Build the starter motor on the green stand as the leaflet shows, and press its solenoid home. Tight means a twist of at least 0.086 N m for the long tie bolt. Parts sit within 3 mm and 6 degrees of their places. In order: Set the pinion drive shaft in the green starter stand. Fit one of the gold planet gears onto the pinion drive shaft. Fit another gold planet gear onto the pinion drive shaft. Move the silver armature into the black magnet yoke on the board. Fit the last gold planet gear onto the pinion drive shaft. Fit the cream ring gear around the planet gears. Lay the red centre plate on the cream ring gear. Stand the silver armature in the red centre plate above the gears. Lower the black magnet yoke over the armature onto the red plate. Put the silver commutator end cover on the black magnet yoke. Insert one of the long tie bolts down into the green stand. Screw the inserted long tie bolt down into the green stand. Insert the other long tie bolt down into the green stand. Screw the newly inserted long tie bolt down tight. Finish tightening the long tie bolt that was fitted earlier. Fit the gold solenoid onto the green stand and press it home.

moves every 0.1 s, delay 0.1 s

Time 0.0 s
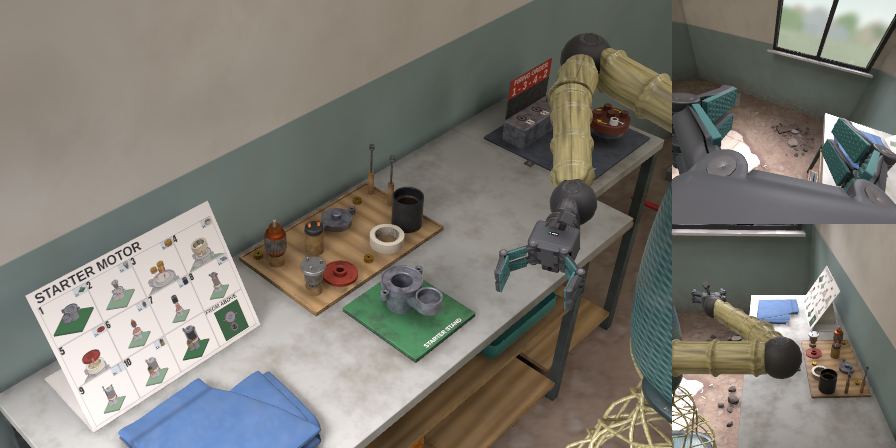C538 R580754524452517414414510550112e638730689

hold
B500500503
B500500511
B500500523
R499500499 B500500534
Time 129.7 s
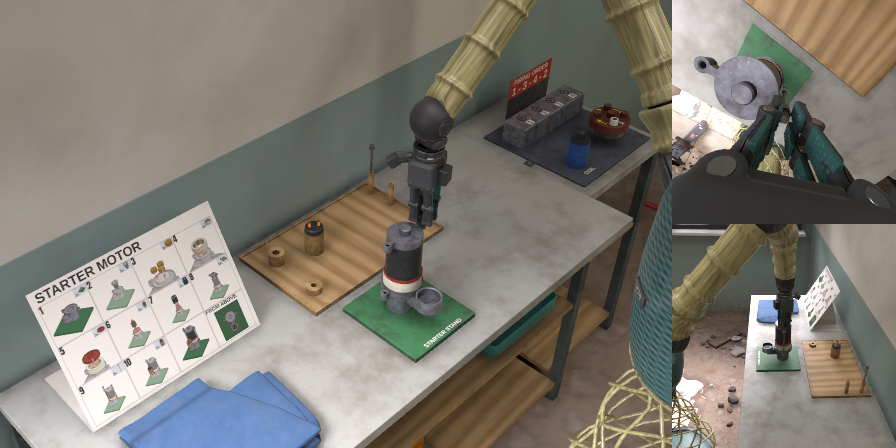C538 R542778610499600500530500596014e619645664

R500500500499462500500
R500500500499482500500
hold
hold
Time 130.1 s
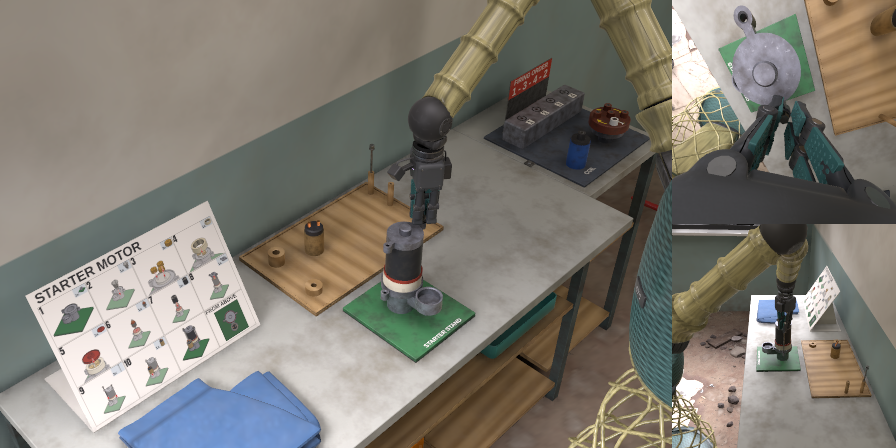C538 R542779610500600499486501599014e619651672

R500500499500500500486
hold
hold
R501500499
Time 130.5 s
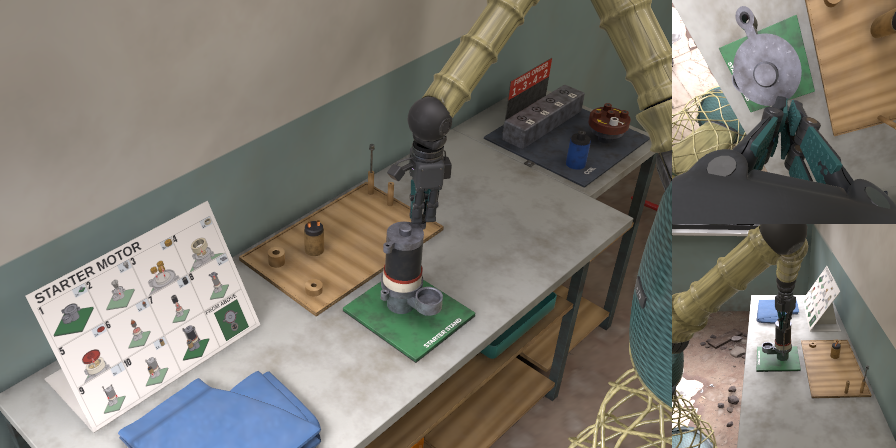C538 R541779610499600499485501599004e619651672

R501500499500513500500
R501500499500535500500
R501500499501550500500
R501500499501554499500
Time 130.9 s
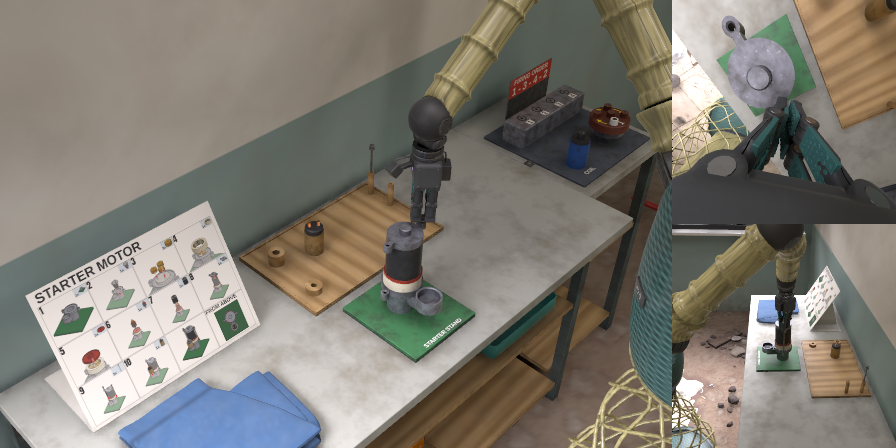C538 R541779610499600499519501598003e619644663

R501500499500555499500
R501500499500555500500
R501500499501555500500
R501500499501555499500
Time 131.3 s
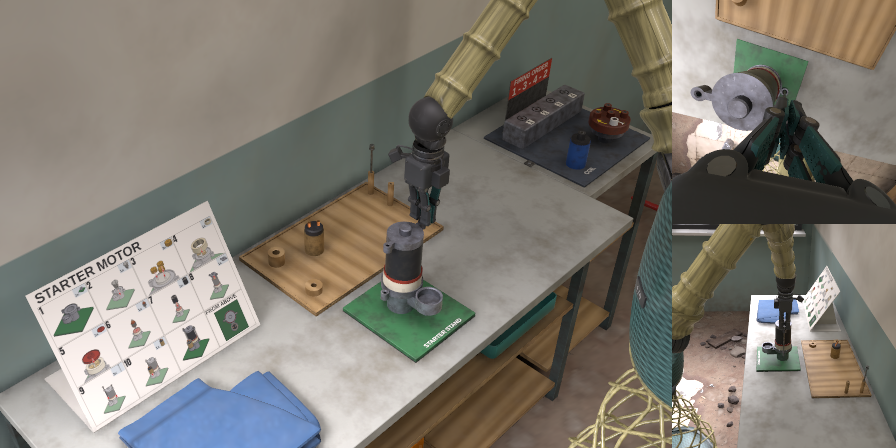C538 R541779610499600499585502552003e617633644

R501499500500555499500
R501499500500555499500
R501499500501555499500
R501499500501555499500
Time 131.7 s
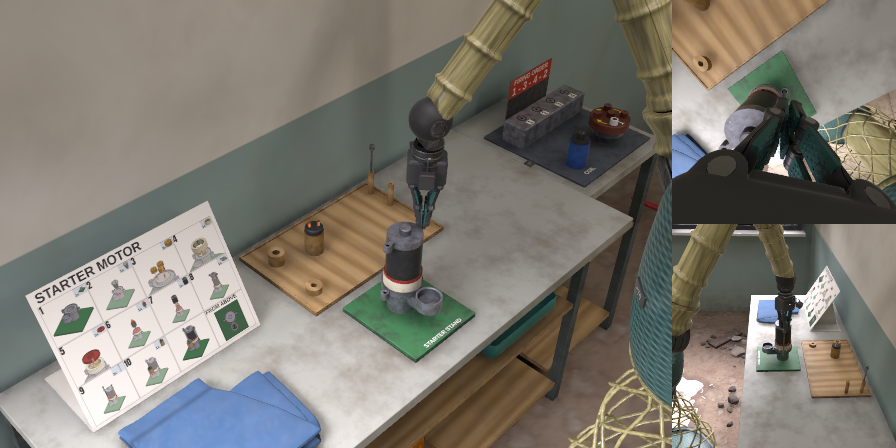C538 R542779610499600499596501472003e615626623

R501499500501555499500
R501499500501555499500
R501499500501555499500
R501499500500555499500
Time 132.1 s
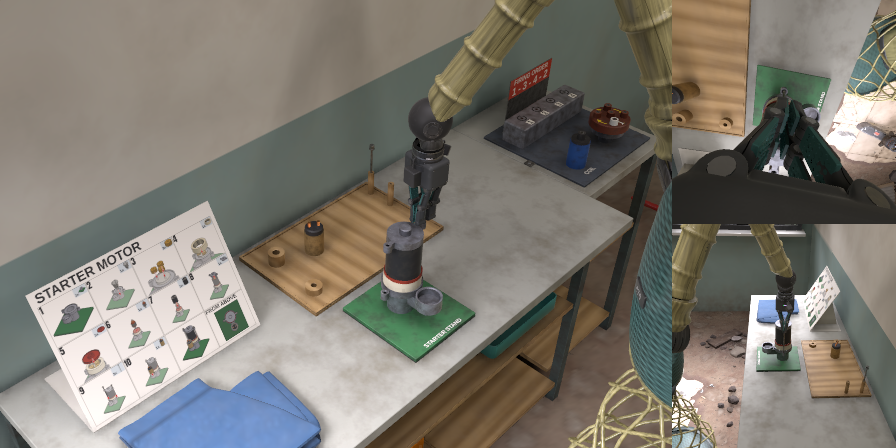C538 R542779610500600500544500410003e612623603

R501499500500555499500
R501499500501555499500
R500498500501554499500
R500498500501554499500
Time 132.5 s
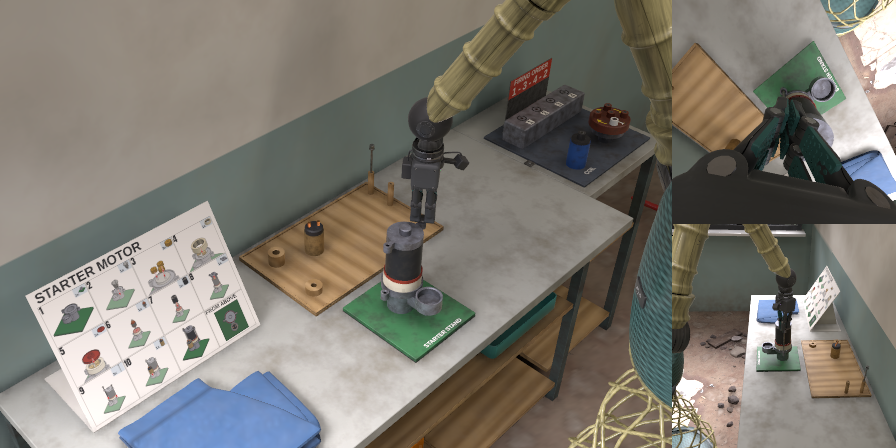C538 R542779610500600499463499407003e608624584

R500498500500542500500e492508457
R500498500500520500500
hold
hold
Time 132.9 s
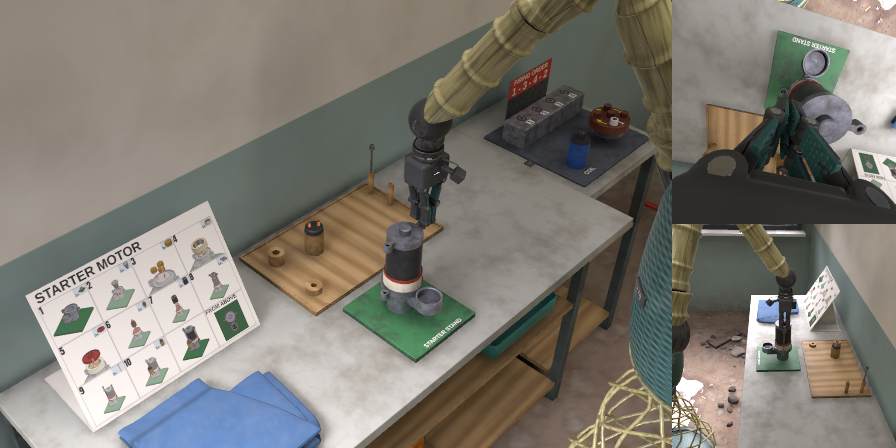C538 R542779610500600499424499436002e606626573

R500498500501500500510
R500498500501500500508
hold
hold
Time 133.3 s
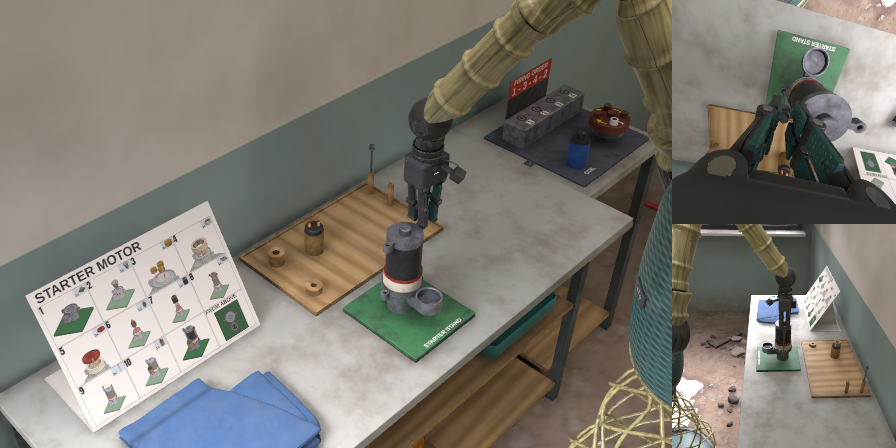C538 R542779610500600500423500436014e606626572

R500501500500496500500
R501500499500479499500
R501500499500460499500
R500500501500452500500
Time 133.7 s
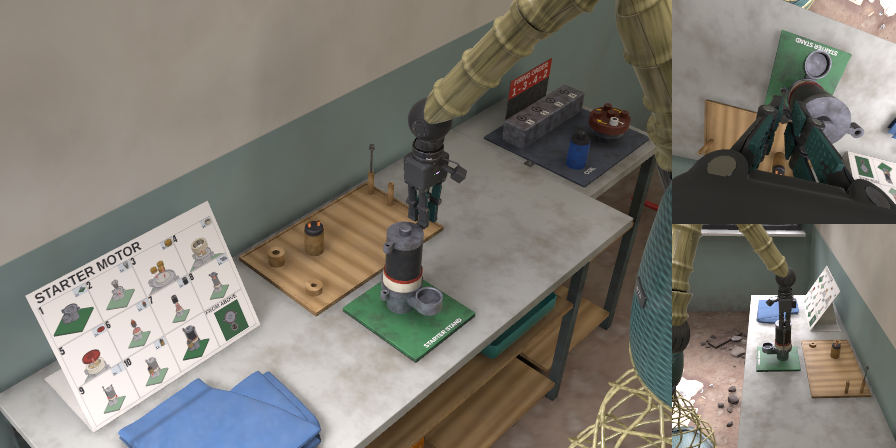C538 R542779610500600500440500420014e607625579

R500500501500450500500
R500500499500450500500
R500499499500451500500
R501500500500451500500
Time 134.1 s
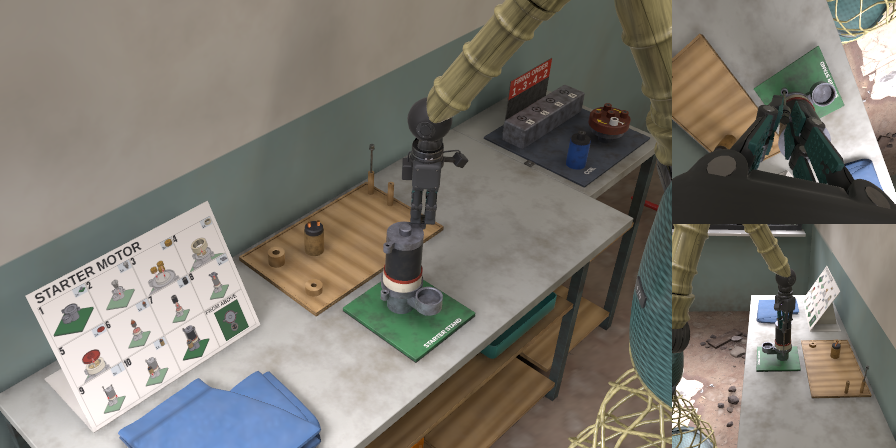C538 R542779610500600500512500401014e611623598

R501500500500451500500
R500500499500451500500
R500500499500451500500
R500500500500451500500
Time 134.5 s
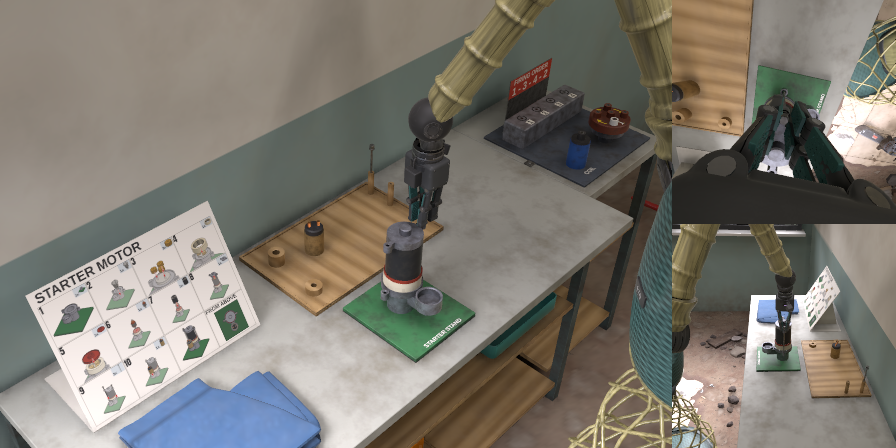C538 R542779610500600501577501436014e614624616

R500500500500451500500
R500500500500451500500
R501500499500451500500
R501500499500450500500
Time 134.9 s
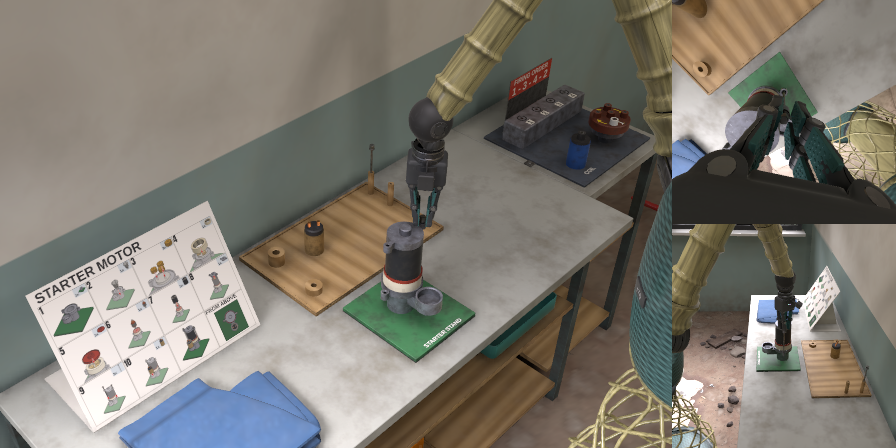C538 R542779610499600500600501506014e616630636

R500501500500450500500
R500501500500451500500
R500500499500451499500
R500499499500450500500
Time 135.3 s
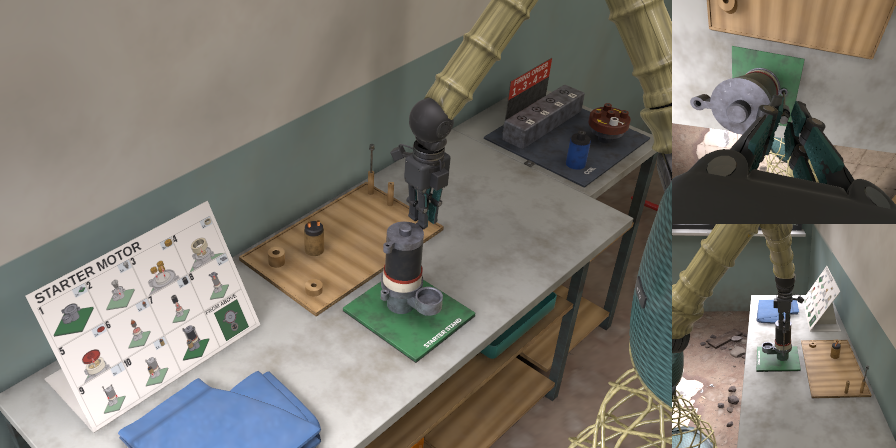C538 R542779610499600500568501574014e618639656

R500500499499450500500
R501501499499451500500
R500500500500454500500
R500500499500472500500
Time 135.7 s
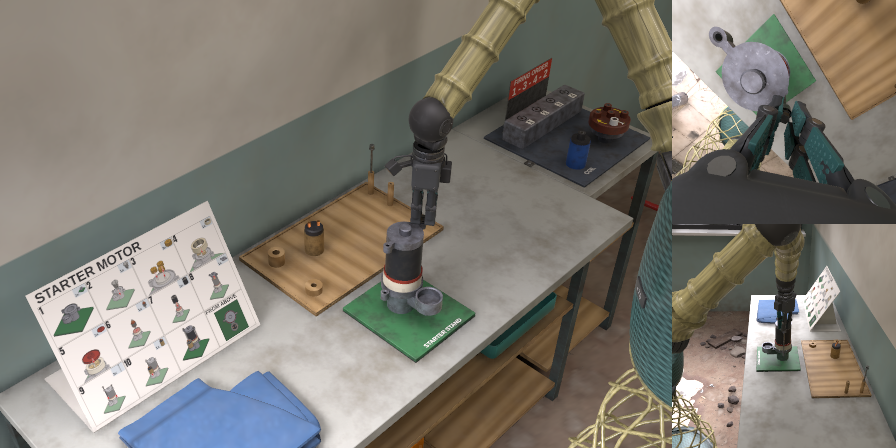C538 R542779610499600499499501600014e619651671

R500500499500491500500
hold
R500499499500500500486
hold
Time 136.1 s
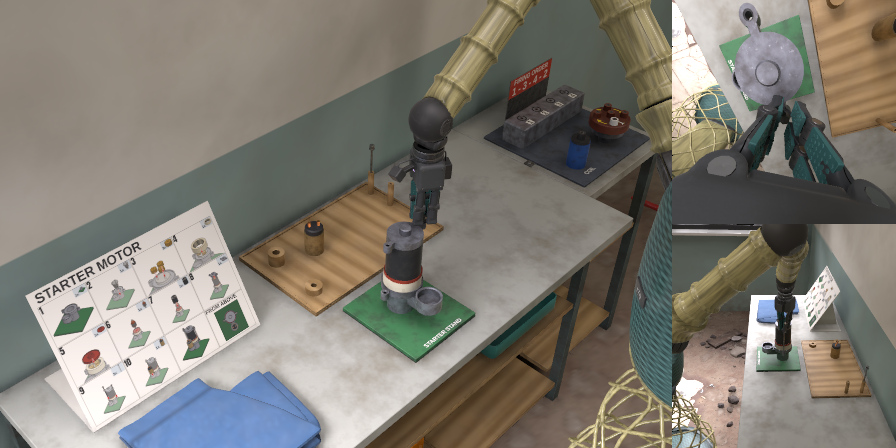C538 R542779610499600499482500598014e619652672

hold
hold
R501500499500504500500
R501500499500522500500
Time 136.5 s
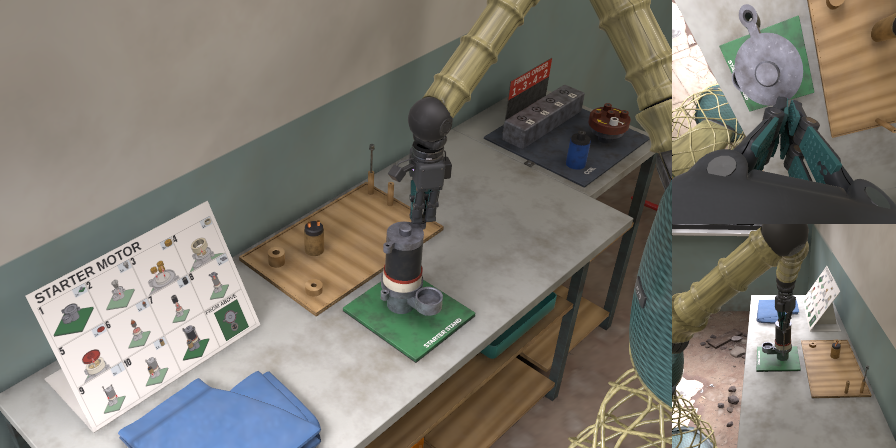C538 R541779610499600499483500599003e619652672

R501500499500541500500
R501500499500550499500
R501500499500552499500
R501500499501553499500
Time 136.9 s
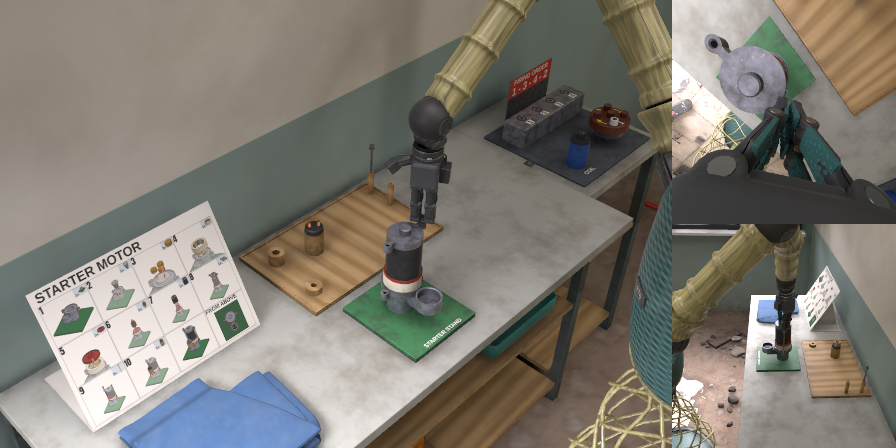C538 R541779610499600499542501591003e618641659

R501500499501552499500
R501500499501552500500
R501500500501553500500
R501500500500552499500
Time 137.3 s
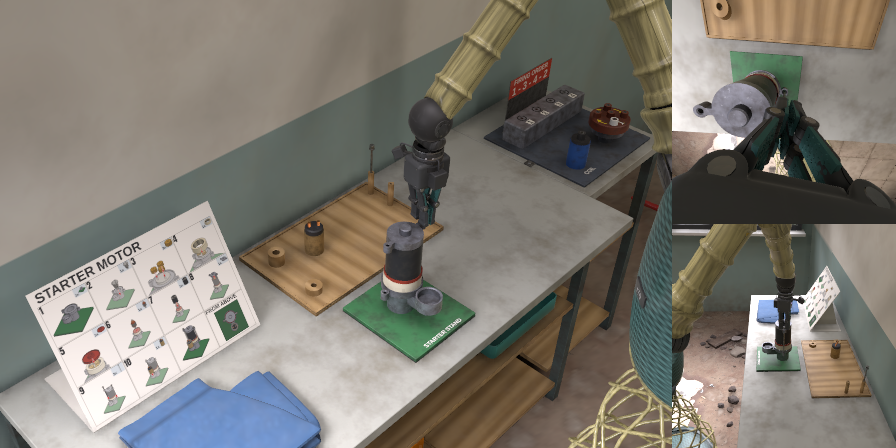C538 R541779610499600500594501534003e616631639

R501499500500552499500
R501499500501552499500
R501499500501552499500
R501499500501552500500
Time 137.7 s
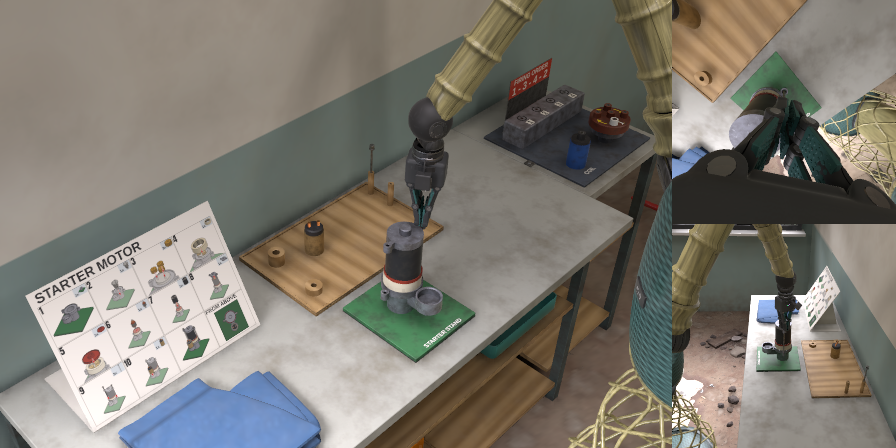C538 R542779610499600499590500457003e614625620

R501499500501552500500
R501499500501552499500
R501499500500552499500
R501499500500552499500
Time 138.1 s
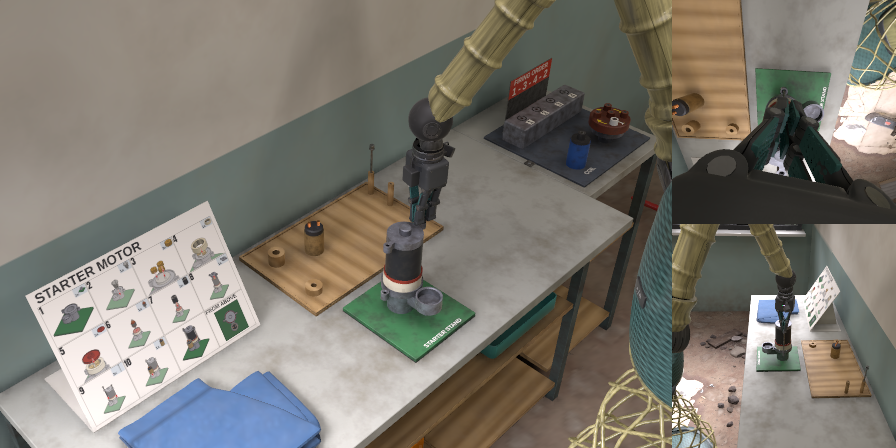C538 R542779610499600499533500406003e611623602

R501499500501552499500
R501499500501551499500
R500499500501551499500
R500498500500552499500
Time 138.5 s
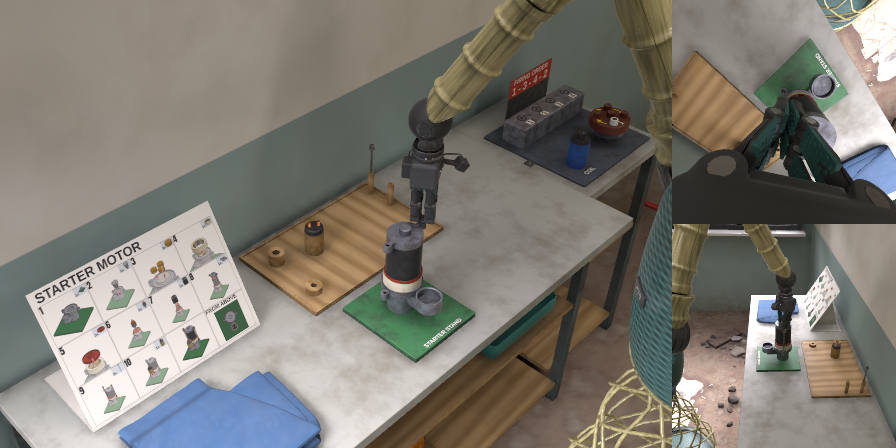C538 R542779610499600499457499410003e608624583

R500498500500548499500e491510453
R500498500501529499500
R500498500501510499500
hold
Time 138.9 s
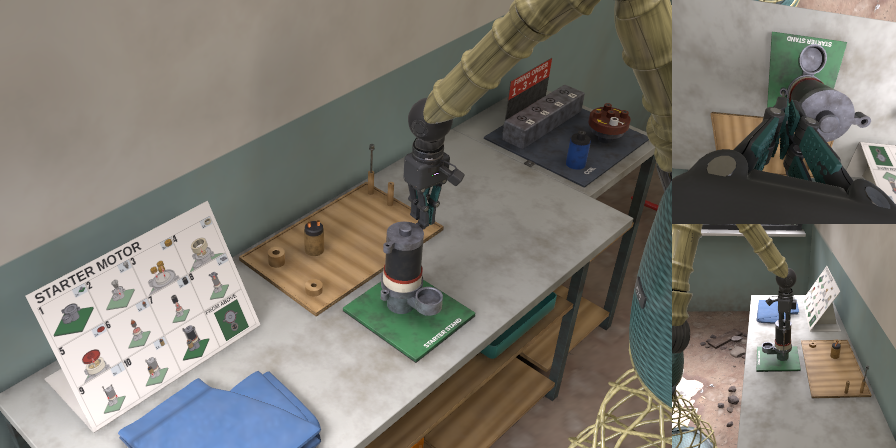C538 R542779610500600500416500446002e605627570

hold
R500500500500500500500
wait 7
R500500500500500500510
R500500500500500500508
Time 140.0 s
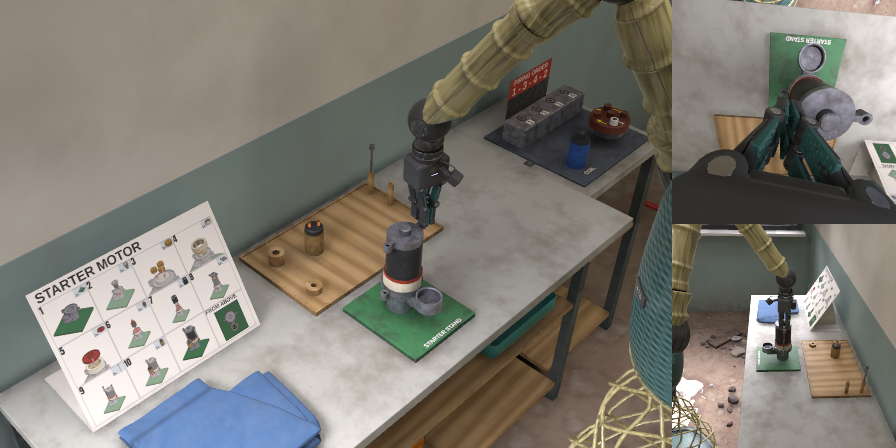C538 R542779610500600500415500447002e605627570

hold
hold
R500499499500495500500
R501499499500477500500
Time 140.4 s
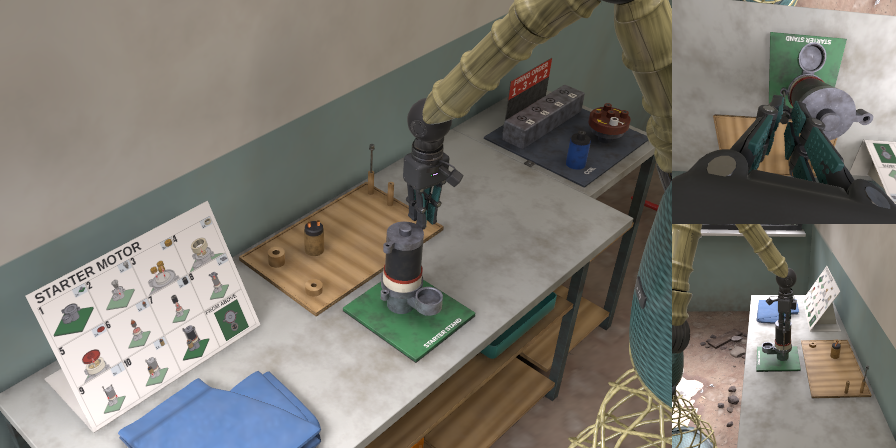C538 R542779610500600500416500446014e605627571

R501499500500459500500
R500499501500451500500
R500500500500450500500
R500500500500451500500
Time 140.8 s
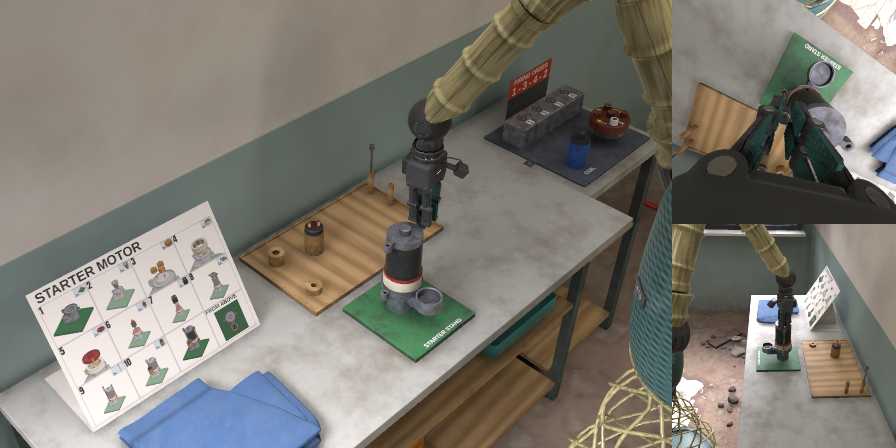C538 R542779610500600500462500407014e609624588

R500499500500451500500
R500500500500450500500
R501500499500450500500
R501500499500451500500
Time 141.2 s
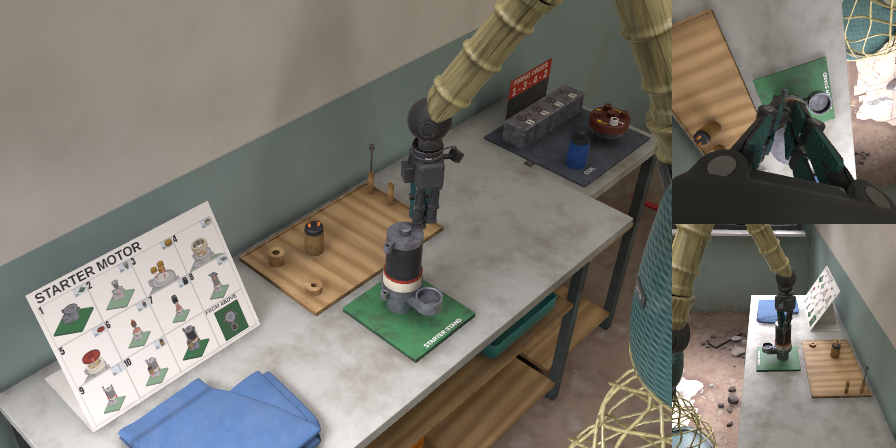C538 R542779610500600500537500407014e612623606

R500500500500451500500
R500500500500451500500e506506540
R500500500500451500500
R500500499500450500500
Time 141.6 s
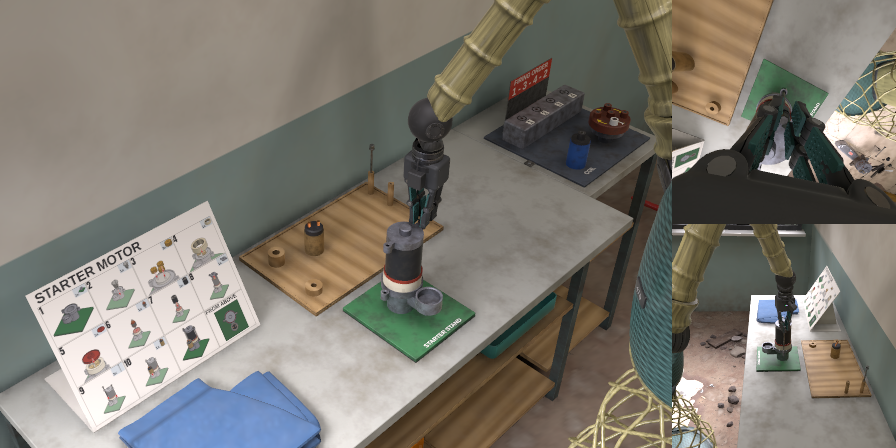C538 R542779610500600500591500458014e614626624

R501500499499450500500
R501500500499451500500
R500501500500451500500
R500501499500451500500
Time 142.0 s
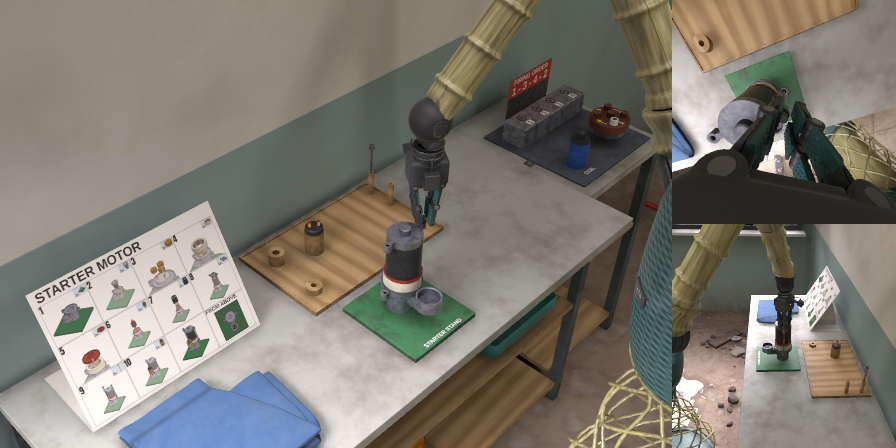C538 R542779610499600500595501532014e617633644

R500500499500451500500
R500500500500451500500
R500500500500450500500
R500500499500450500500
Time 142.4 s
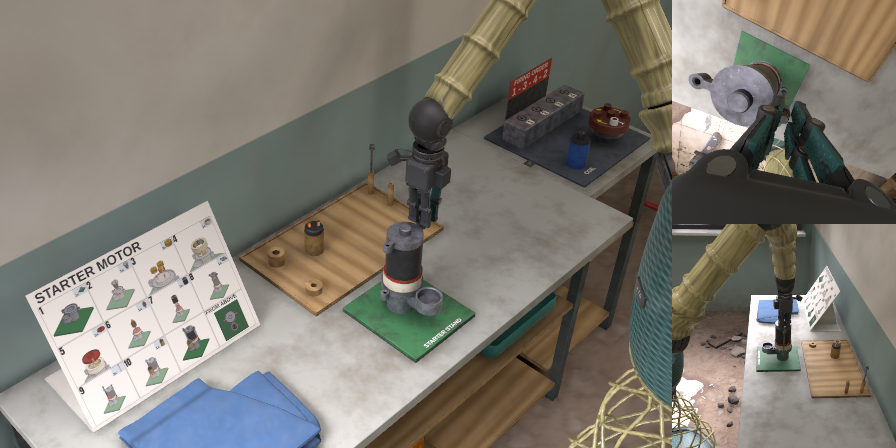C538 R542779610499600500546500589014e618644662

R500500499499456500500
R501500499499474500500
R501500500500491500500
hold
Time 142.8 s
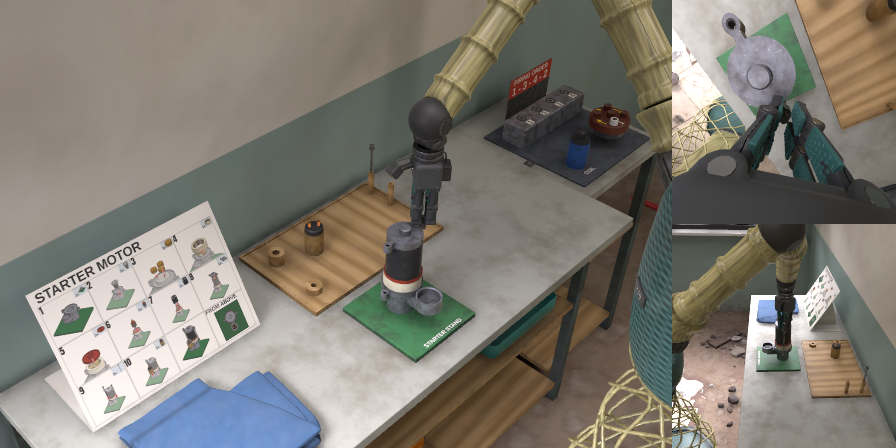C538 R542779610499600499496501600014e619651671

R500499498500501500486
hold
hold
R501500499
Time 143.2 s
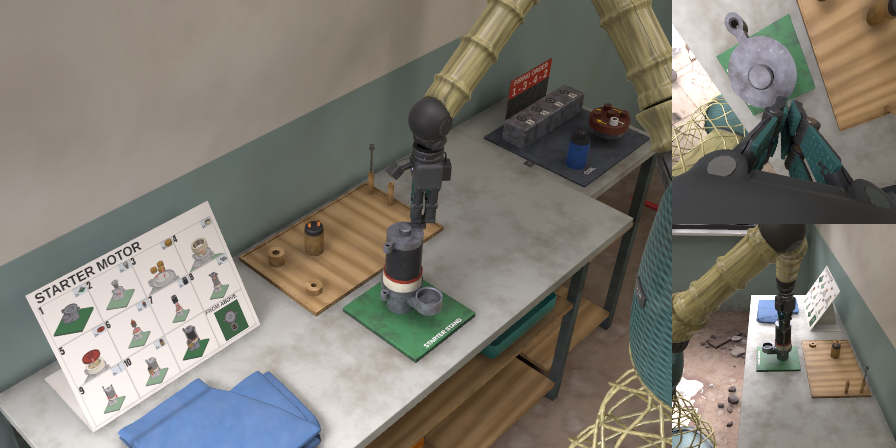C538 R541779610499600499496501600003e619650671

R501500499500505500500
R501500499500525500500
R501500499500545500500
R501500499500554499500
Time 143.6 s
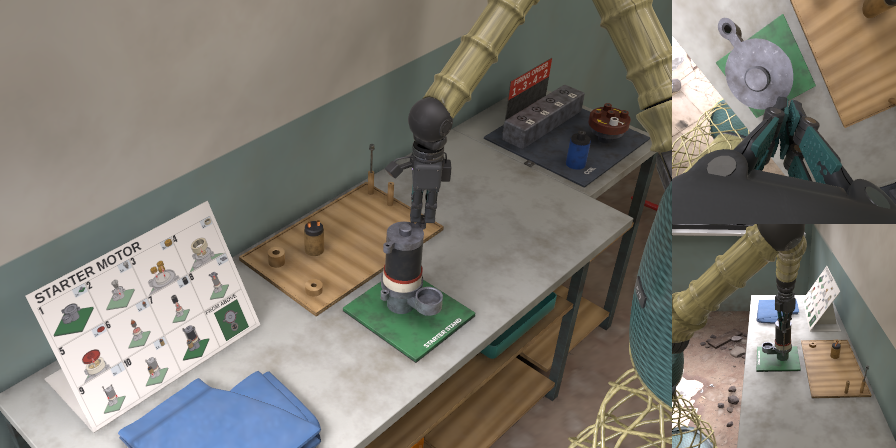C538 R541779610499600499522501598003e619645664

R501500499501555499500
R501500499501555499500
R501500499501555499500
R501500500501555500500
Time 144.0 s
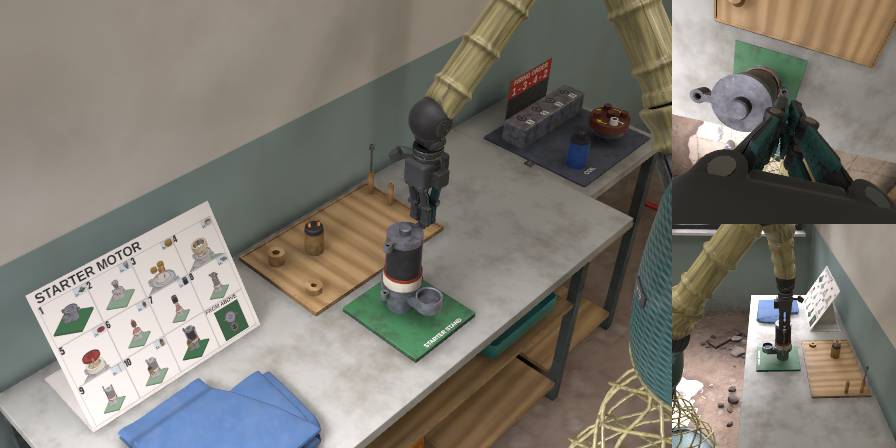C538 R541779610499600499586501550003e617633645

R501500500500556500500
R501499500500555499500
R501499500501555499500
R501499500501555499500
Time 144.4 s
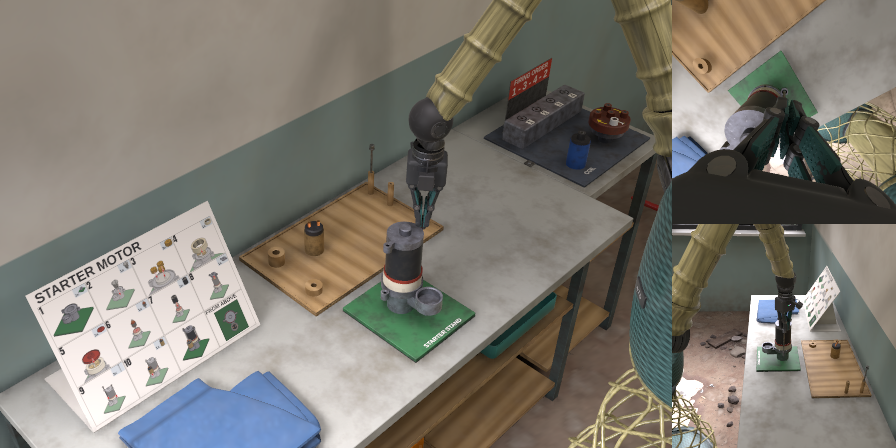C538 R542779610499600499595500470003e615626624

R501499500501555499500
R501499500501555499500
R501499500501555499500
R501499500501555499500
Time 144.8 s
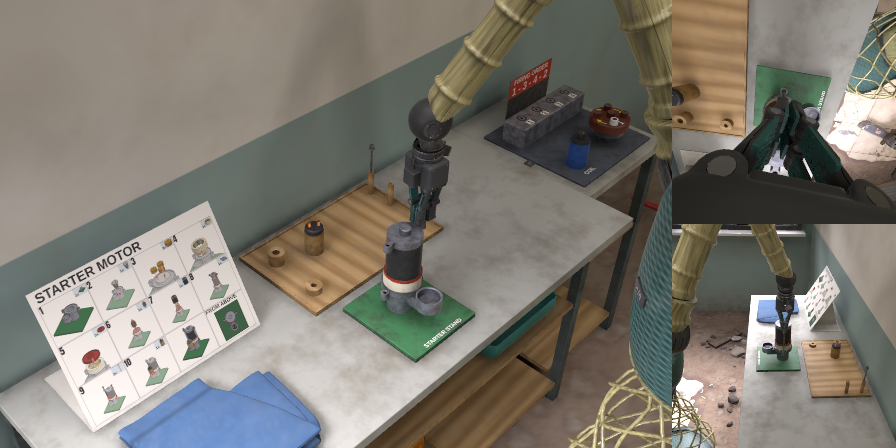C538 R542779610499600499542500409003e612623604

R501499500501555499500
R501499500501555499500
R500499500501555499500
R500498500500555499500
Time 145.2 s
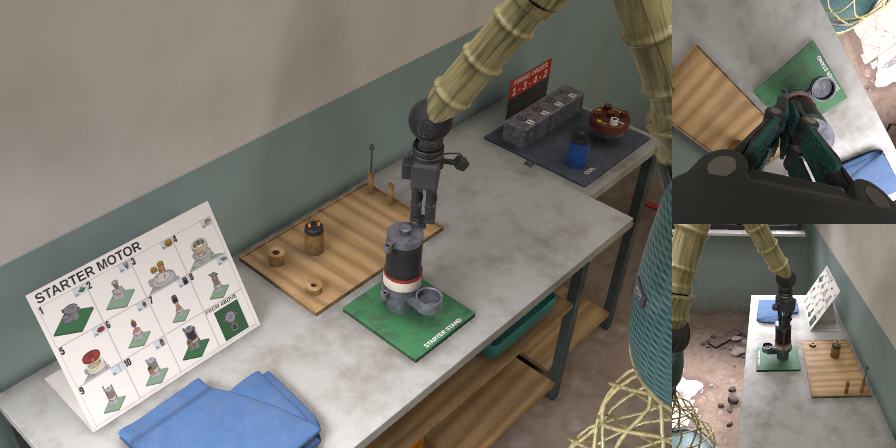C538 R542779610500600499461499408002e608624585

R500498500500549499500e491509452
R500498500501529499500
hold
R500498500500501500500
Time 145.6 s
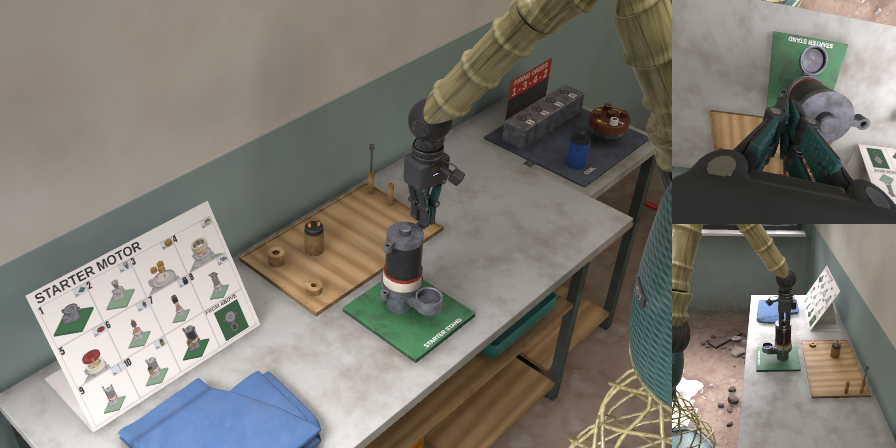C538 R542779610500600500417500444002e606627572

hold
hold
R500498500500499500510
R500498500500500500508
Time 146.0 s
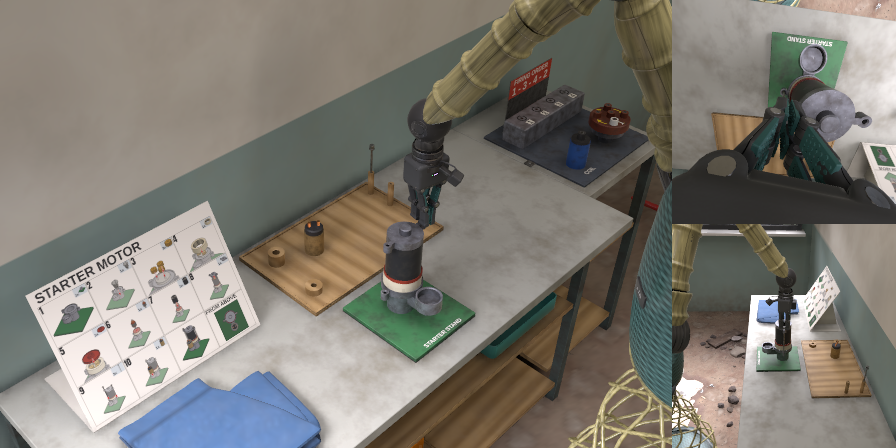C538 R542779610500600499417500444002e606627572

hold
hold
R500501499500495500500
R501501500500476500500
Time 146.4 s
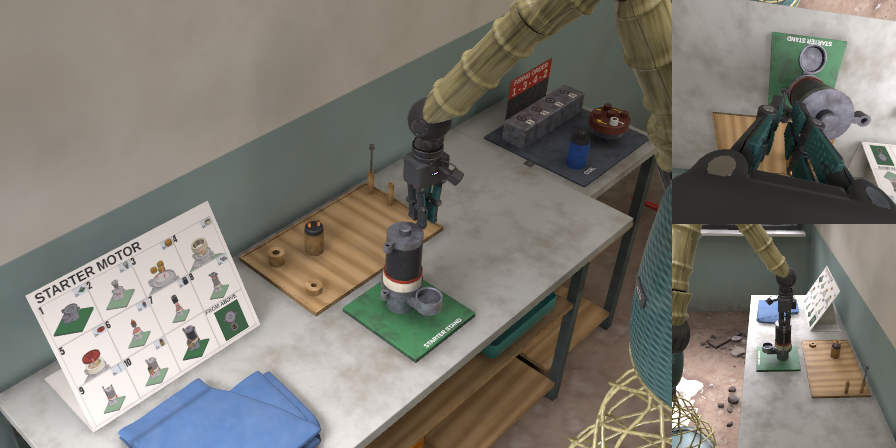C538 R542779610500600500418500443014e606627572

R501500500500459500500
R501500501500452500500
R500500500500450500500
R500499499500450500500
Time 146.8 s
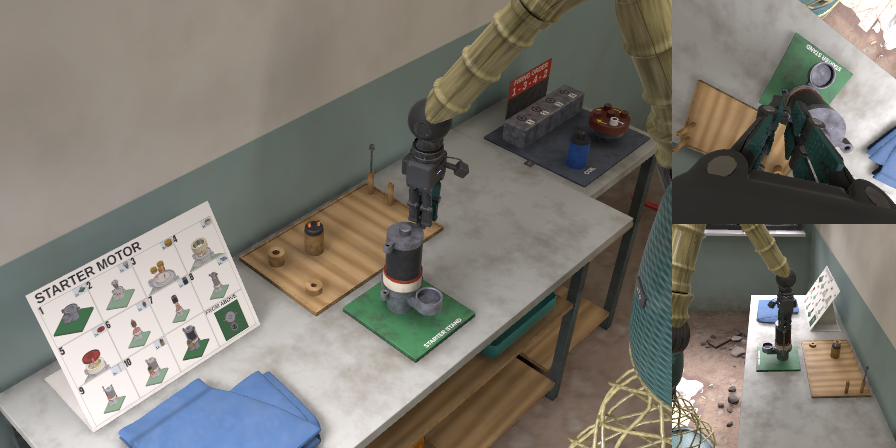C538 R542779610500600500465500406014e609624589

R500499499500451500500
R500500500500451500500
R500501500500450500500
R500500500500451500500
